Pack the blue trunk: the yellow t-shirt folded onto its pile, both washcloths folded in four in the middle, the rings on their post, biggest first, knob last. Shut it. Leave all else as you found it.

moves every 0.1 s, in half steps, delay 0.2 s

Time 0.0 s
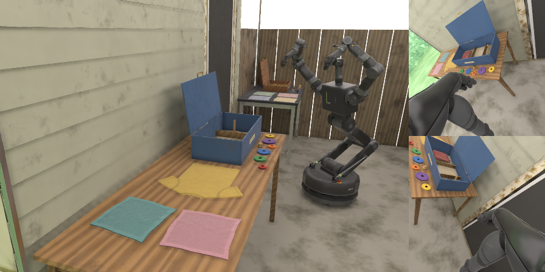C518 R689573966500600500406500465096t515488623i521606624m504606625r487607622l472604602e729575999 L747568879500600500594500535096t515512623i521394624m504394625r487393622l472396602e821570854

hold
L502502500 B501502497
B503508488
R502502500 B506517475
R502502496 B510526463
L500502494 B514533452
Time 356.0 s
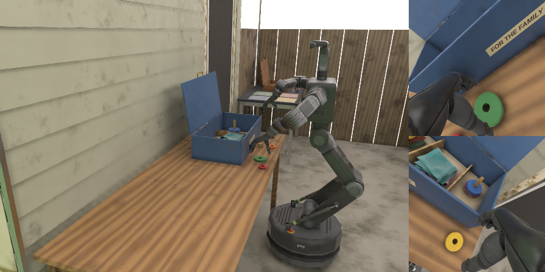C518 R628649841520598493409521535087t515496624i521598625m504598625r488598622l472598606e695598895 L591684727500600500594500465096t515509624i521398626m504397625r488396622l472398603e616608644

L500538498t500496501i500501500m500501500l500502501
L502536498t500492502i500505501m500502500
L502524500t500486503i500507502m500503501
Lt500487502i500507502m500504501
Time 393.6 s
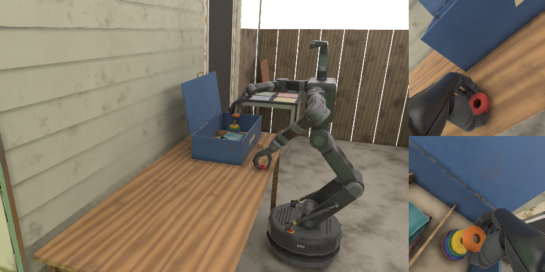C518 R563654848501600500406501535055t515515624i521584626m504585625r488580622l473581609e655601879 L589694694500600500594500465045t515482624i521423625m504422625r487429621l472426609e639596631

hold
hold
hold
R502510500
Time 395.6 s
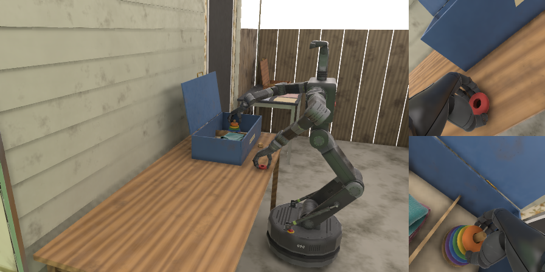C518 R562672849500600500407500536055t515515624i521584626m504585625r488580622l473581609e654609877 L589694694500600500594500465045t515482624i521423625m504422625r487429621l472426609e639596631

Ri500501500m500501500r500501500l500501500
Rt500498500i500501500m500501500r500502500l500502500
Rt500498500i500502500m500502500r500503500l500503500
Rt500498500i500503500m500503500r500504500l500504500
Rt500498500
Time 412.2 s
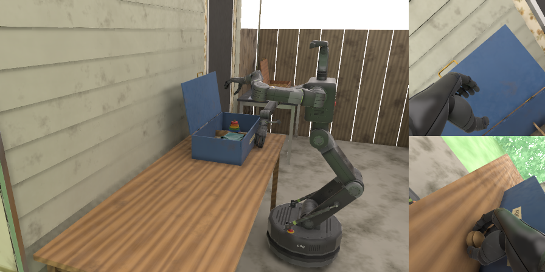C518 R602694784485599506478502402031t515524624i521570625m505570625r488565622l472568609e650622869 L548599810452584526573554459056t515488625i521418625m504418625r487417621l473415609e582584709

L451438475511490523500t500495500i500503500m500501500r500501500l500501500e501492484
L449442477511490523500t500501500i500501500m500502500r500501500l500501500e501494488
L451448481511490521500l500501500e500496494
L455454485509492519500t500501500r500501500l500501500e500496498
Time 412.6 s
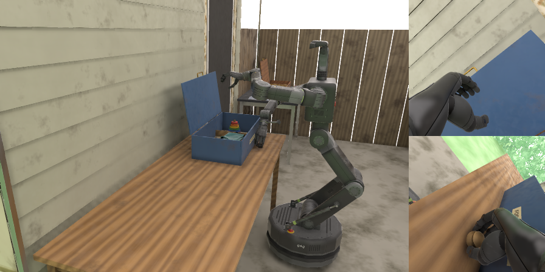C518 R602694784485599506478502402031t515524624i521570625m505570625r488565622l472568609e650622869 L539586804438574527567567469052t515486625i521420625m504418625r487419621l473417609e582582705

L465466490507494514500m500501500e500498502
L476476493505496510500e500498502
L488488495e500500502
Le500500502
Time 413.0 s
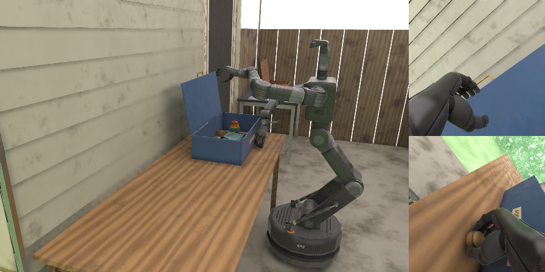C518 R602694784485599506478502402031t516524625i521570625m505570625r488565622l472568609e651622869 L529577801428564528559577477050t515486625i521421625m504420625r487420621l473418609e582581704

L502500498500500502500
hold
L502500500
R500496500t501515496i499491498m500496499
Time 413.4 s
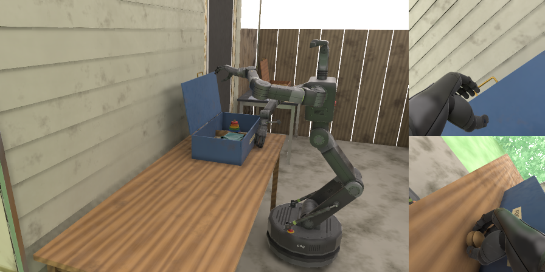C518 R602694784485599506478502402031t515524624i521570625m505570625r488565622l472568609e651622869 L527575801427562528558579478050t515486625i521421625m504421625r487420621l473418609e582581704

R502486500t501516496
R502468498t501517496i499489498m500494499r500498500l501498500
R504454498
R504440498m500494498
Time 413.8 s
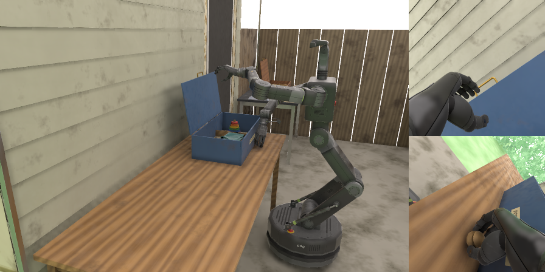C518 R602692784485599506478502402031t515525624i520570625m505571625r488565622l472568609e650621869 L527575801426562528558579478050t515486625i521421625m504421625r487420621l473418609e582581704

R508430498500502498500
R508424498500504500500
R512422501500506500500
R512422505500506500500e503452518
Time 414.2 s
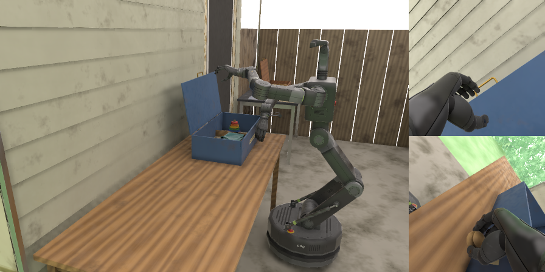C518 R603680784485599506477502403031t515524624i520570626m504570625r488564622l473566609e650616871 L527575801426562528557579478050t515486625i521421625m504421625r487420621l473418609e582581704

R511422509500508500500
R509420511500512500500
R507416514500516500500
R507418520500520498500
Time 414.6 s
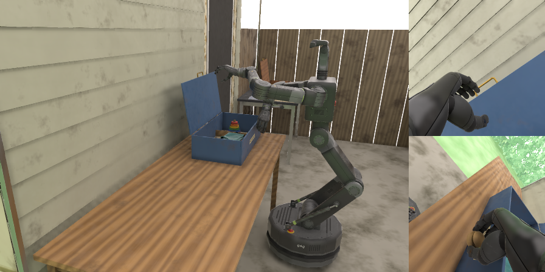C518 R605664785485599506473502404031t515524624i520570626m504570625r488564622l473566609e651607874 L527575801426562528557579478050t515486625i521421625m504421625r487420621l473418609e582581704

R507428524500522498500
R502446528500526500500
R494466532500530500500
R484478537500532500500
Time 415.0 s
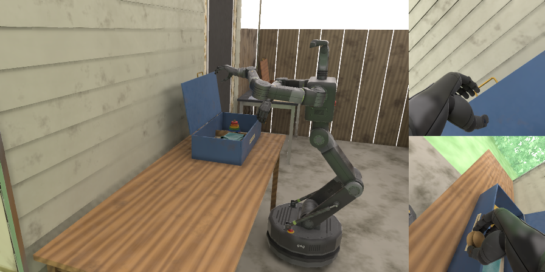C518 R606649789487599508460502409031t515524624i520570626m504570625r488564622l473566609e654599878 L527575801426562528557579478050t515486625i521421625m504421625r487420621l473418609e582581704

R473484544500534500500
R465486548500534500500
R461492552502534500500e513488511
R457494553502534500500e511488509
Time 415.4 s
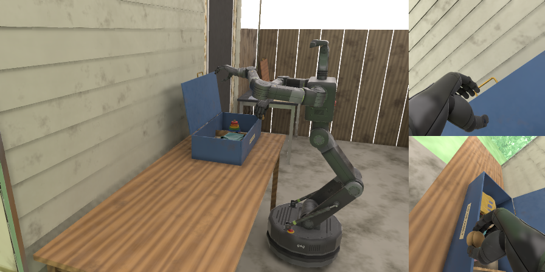C518 R603644797489599510441502420031t515524624i520570626m504570625r488564622l473566609e658596881 L527575801426562528558579478050t515486625i521421625m504421625r487420621l473418609e582581704

R457498555500534500500e512492507
R459498556500534500500
R458504558500534500500
R456504557502534500500
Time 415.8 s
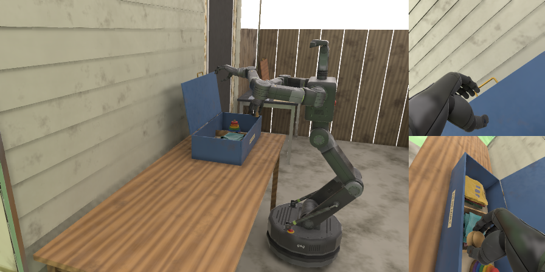C518 R594643808492599513424502435031t515524624i520570626m504570625r488564622l473566609e660594883 L527575801426561528557579478050t515486625i521421625m504421625r487420621l473418609e582581704

R452504559502534502500
R452506561500534502500
R452508563500534502500t500517496
R452510561500532500500
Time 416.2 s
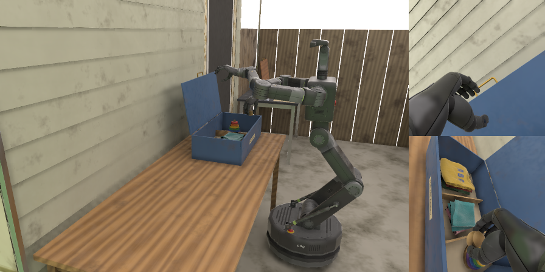C518 R585643820495599515411502455031t515524624i520570626m504570625r488564622l473566609e661595883 L527575801426562528558579478050t515486625i521421625m504421625r487420621l473418609e582581704

R450510559502532500500
R450514559502532500500e485498491
R450518561502532502500
R450524559500530502500
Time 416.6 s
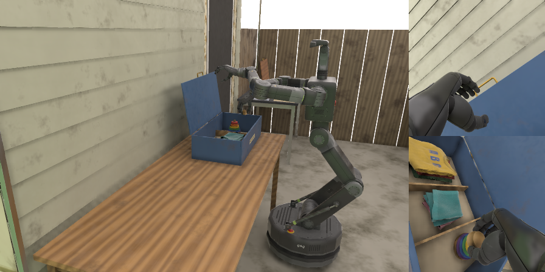C518 R576645832499599516403503476031t514524624i520570626m504570625r488564622l473566609e660596883 L527575801426562528558579478050t515486625i521421625m504421625r487420621l473418609e582581704

R453528555500530500500
R457534547500526500500
R466538538502520500500
R476538527502512502500
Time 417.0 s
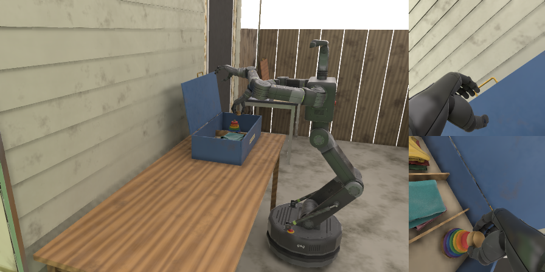C518 R566650844502599515400503496031t514524624i520570626m504570625r488564622l473566609e657597880 L527575801426562528557579478050t515486625i521421625m504421625r487420621l473418609e582581704

R485532517500508502500
R491522509
hold
R500502500
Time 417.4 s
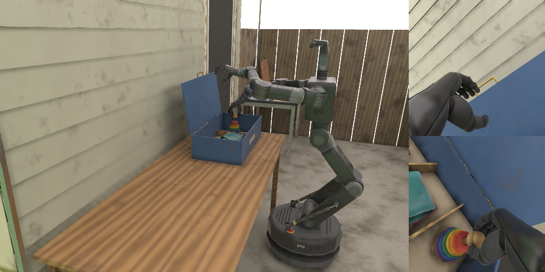C518 R561657849503599515400502505031t514524624i520570626m504570625r488564622l473566609e654601878 L527575801426562528558579478050t515486625i521421625m504421625r487420621l473418609e582581704

hold
hold
hold
Rt502517496
hold
R502498500
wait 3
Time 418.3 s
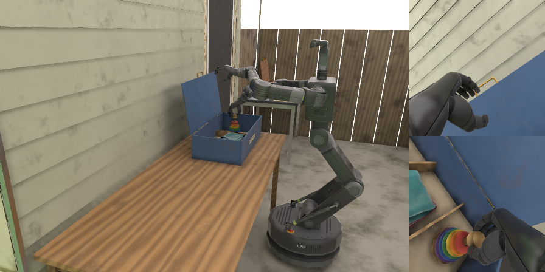C518 R561658849503599515400502505031t514524624i520570626m504570625r488564622l473566609e654602878 L527575801426562528558579478050t515486625i521421625m504421625r487420621l473418609e582581704

R502504498
R502508498
R502516498
R502520500
R502522500
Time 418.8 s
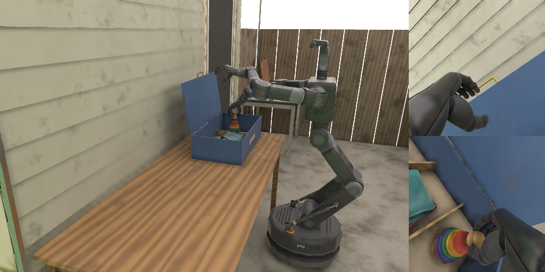C518 R561658849503599515400502505031t514524624i520570626m504570625r488564622l473566609e654602878 L527575801426562528558579478050t515486625i521421625m504421625r487420621l473418609e582581704

R502520498
R502516498
R502512498
hold
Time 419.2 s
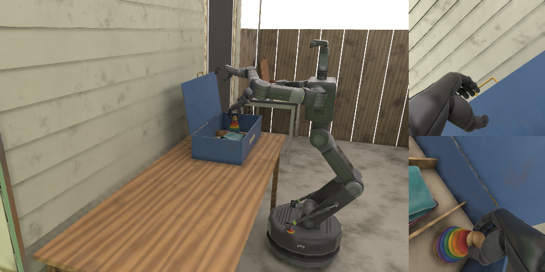C518 R561662849503599515400502505031t514524624i520570626m504570625r488564622l473566609e654604877 L527575801426562528558579478050t515486625i521421625m504421625r487420621l473418609e582581704

R502504498
Rt503517496m500495499e498492500
hold
hold
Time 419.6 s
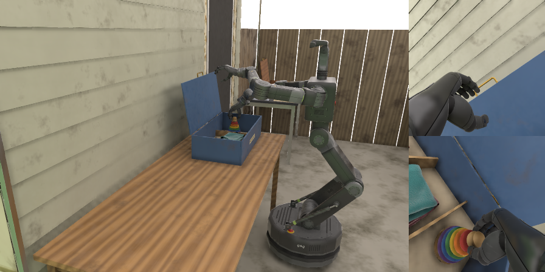C518 R561664849503599515400502505031t514524624i520570626m504570625r488564622l473566609e654605877 L527575801426562528558579478050t515486625i521421625m504421625r487420621l473418609e582581704

hold
R500502500
R500506500
R502508498
